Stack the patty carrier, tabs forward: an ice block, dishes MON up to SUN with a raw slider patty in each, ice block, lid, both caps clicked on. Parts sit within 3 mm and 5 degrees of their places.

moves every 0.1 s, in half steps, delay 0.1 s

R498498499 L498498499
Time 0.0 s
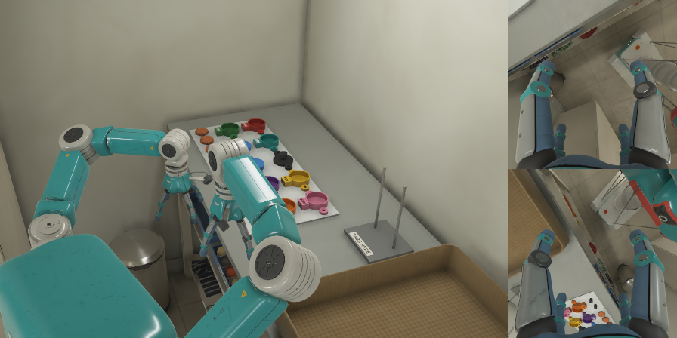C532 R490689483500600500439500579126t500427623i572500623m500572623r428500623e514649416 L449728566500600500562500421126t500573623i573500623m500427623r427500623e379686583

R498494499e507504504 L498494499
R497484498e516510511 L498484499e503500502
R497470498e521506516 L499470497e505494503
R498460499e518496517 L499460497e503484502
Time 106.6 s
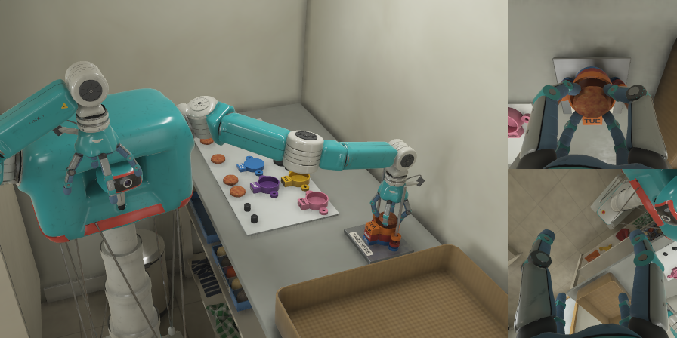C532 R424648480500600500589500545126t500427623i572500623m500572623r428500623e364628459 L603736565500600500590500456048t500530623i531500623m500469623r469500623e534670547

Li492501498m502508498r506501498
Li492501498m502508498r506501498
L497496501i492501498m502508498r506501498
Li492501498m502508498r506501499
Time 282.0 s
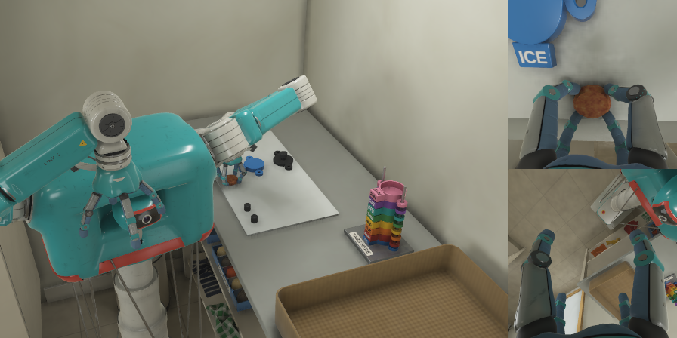C532 R441648447500600500589500545126t500427623i572500623m500572623r428500623e381629426 L483755644500600500591500460048t500531623i532500623m500469623r469500623e536660614

L515424490
L531418476
L554428464
L570442452499502502500
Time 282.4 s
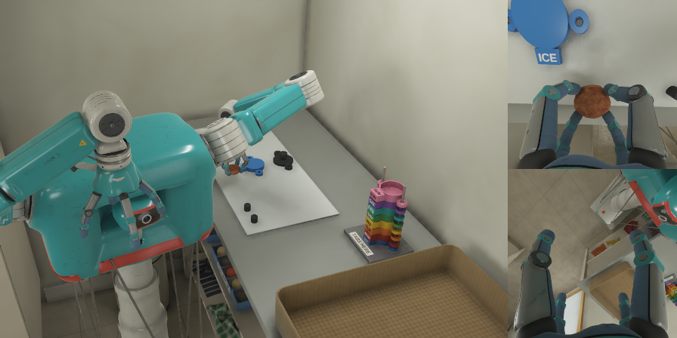C532 R441648447500600500589500545126t500427623i572500623m500572623r428500623e381629426 L488740641500600500591500460048t500531623i531500623m500469623r469500623e544651604

L578450447
L580454446
L580454446
L578454447
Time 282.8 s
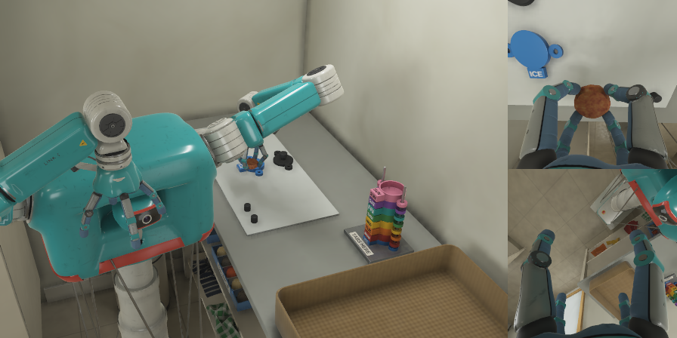C532 R441648447500600500589500545126t500427623i572500623m500572623r428500623e381629426 L503730631499600500591501459048t500531623i531500623m500469623r469500623e551642588

L578454447
L580454446
L580454446498502499500
L579454448
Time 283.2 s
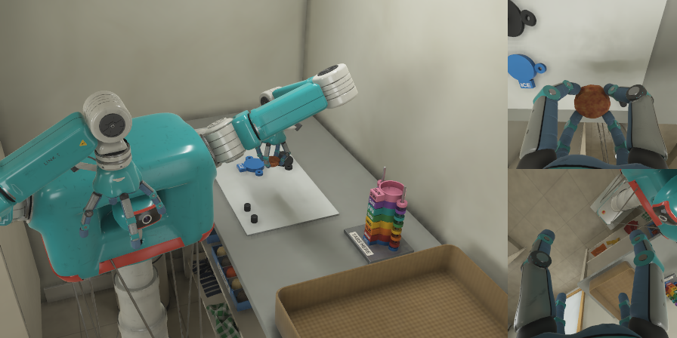C532 R441648447500600500589500545126t500427623i572500623m500572623r428500623e381629426 L523719618499600500591501459048t500531623i531500623m500469623r469500623e554631559

L579454448
L579454448
L578454447
L578454447
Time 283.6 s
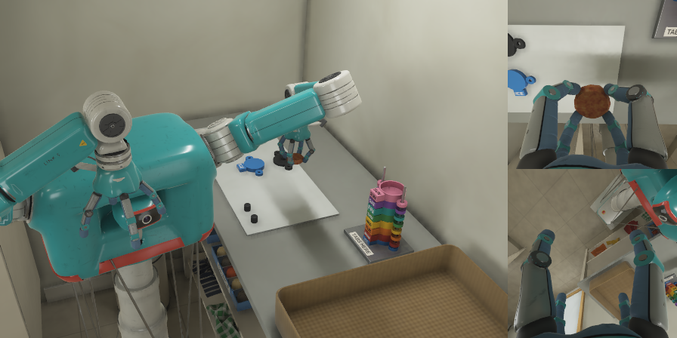C532 R441648447500600500589500545126t500427623i572500623m500572623r428500623e381629426 L540710606500600500591500458048t500531623i531500623m500469623r469500623e550628537

L578454450
L579454448
L579456448500502500500
L580458446
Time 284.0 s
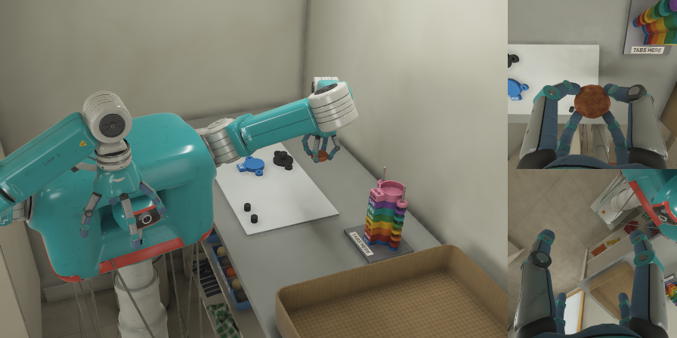C532 R441648447500600500589500545126t500427623i572500623m500572623r428500623e381629426 L558700594500600500591500458048t500531623i531500623m500469623r469500623e545630523

L582464447
L583470446
L584478444
L586484445e500512488
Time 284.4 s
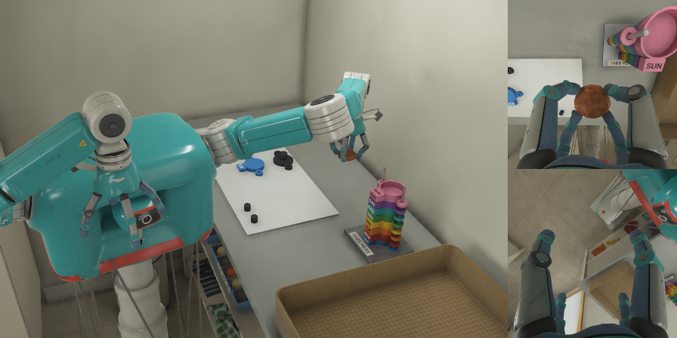C532 R441648446500600500589500545126t500427623i572500623m500572623r428500623e381629426 L573694584500600501590501457048t500531623i531500623m500469623r469500623e544632518

L586490445e505512498
L586498445498502499500e511518501
L579516448e517528503
L568532456i493501498r506501498e519534504
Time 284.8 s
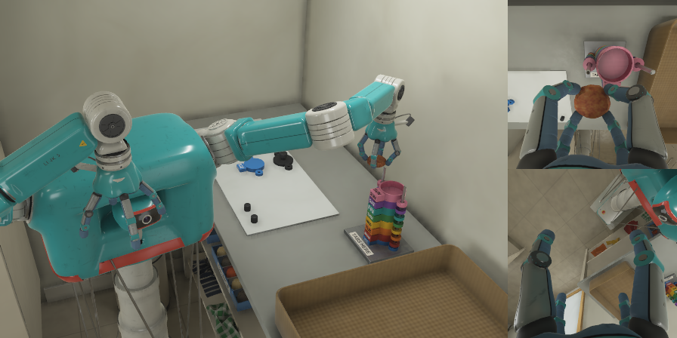C532 R441648446500600500589500545126t500427623i572500623m500572623r428500623e381629426 L592692571500600500590500456048t500531623i531500623m500469623r469500623e545636517

L541554475e516538500
L516564493e513534498
L502548501e506522497
L496524503e504512497
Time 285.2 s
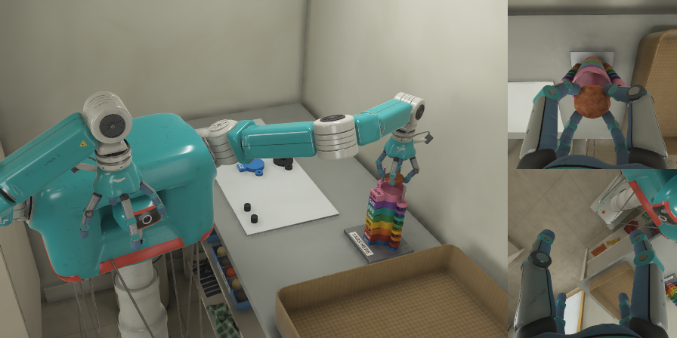C532 R441648446500600501589500545126t500427623i572500623m500572623r428500623e381629426 L602704564500600500590500456048t500531623i531500623m500469623r469500622e549644517

L496510503e501504498
L499502502i493501498r506501499
Li493501498r506501499
Li493501498r506501499
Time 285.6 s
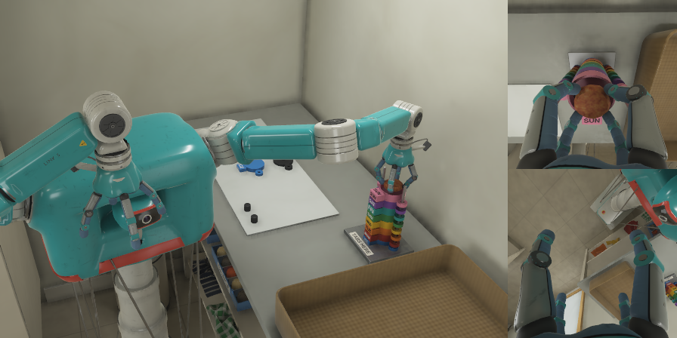C532 R441648446500600500589500545126t500427623i572500623m500572623r428500623e381629426 L602707565500600500590500456048t500531623i531500623m500469623r469500623e549645516

Li493501498m501507498r506501498
Li493501498m501507498r506501498
Li493501498m501507498r506501498
Li493501498m501507498r506501499
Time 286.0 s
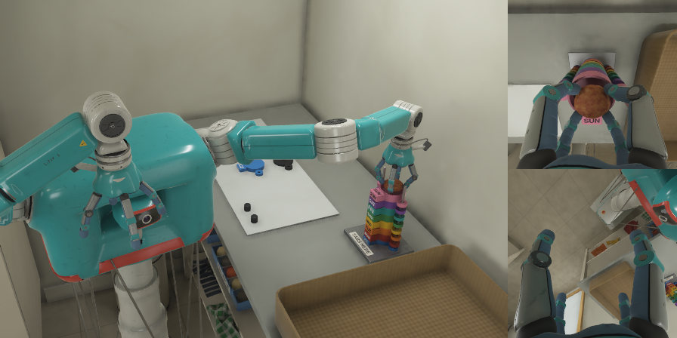C532 R441648446500600500589500545126t500427623i572500623m500572623r428500623e381629426 L602707565500600500590500456048t500531623i531500623m500469623r470500622e549645516

Li493501498m501507498r506501499
Li493501498r506501499
L498498503i493501498m501507498r506501498
Li493501498m501507498r506501498
Li493501498m501507498r506501498
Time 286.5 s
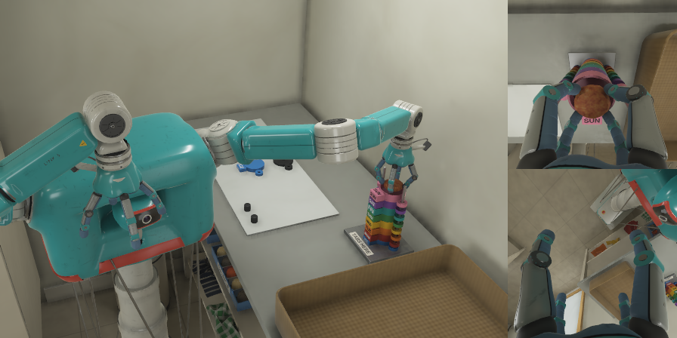C532 R441648446500600500589500545126t500427623i572500623m500572623r428500623e381629426 L602707565500600500590500456048t500531623i531500623m500469623r470500623e549645517

Li493501498r506501499
L497498501i493501498r506501499
L497502501i493502498r506502499
L499504502t500498499i496501499m500503499r503501499
Lt500501500i500500501m500501500r500500499
